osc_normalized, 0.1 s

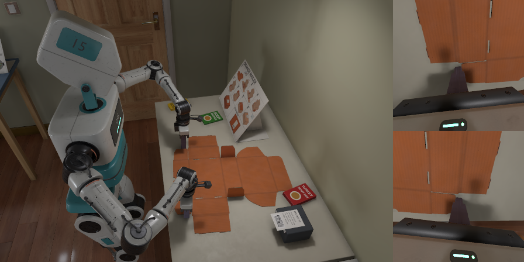R 404 -200 15, -4 0 -100, -2 -100 1, 0. L 391 220 15, -4 0 -100, 8 -100 0, 0. Base. Camera 446 -921 1156, 1 74 -67, 100 -3 -2

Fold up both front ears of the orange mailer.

[0.008, 0.007, 0.045, 0.012, 0.093, -0.003, 1.00, 0.006, -0.016, 0.047, -0.004, 0.097, 0.005, 1.00, 0.000, 0.000, 0.000]
